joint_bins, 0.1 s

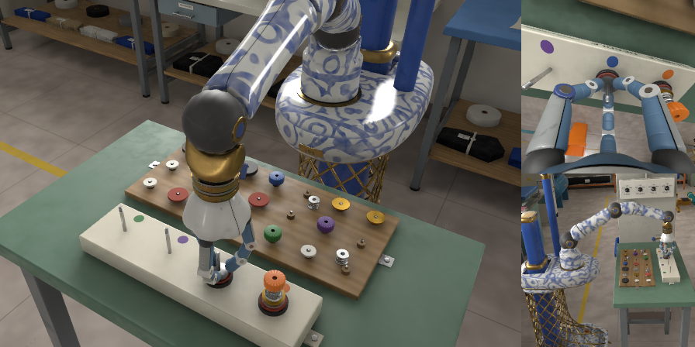R joints -16 56 -17 53 14 73 -70, 670 89 945, 0 -1 -100, 30 95 -1, 18, tips 0 -16 146, 15 8 147, -15 9 147. Torso joints 542. Base. Camera 1065 374 1498, -69 -38 -62, -50 87 2

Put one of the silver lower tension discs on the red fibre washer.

128 128 128 128 128 128 128 56 128 125 129 132 130 129 124 130 129 128 128 128 128
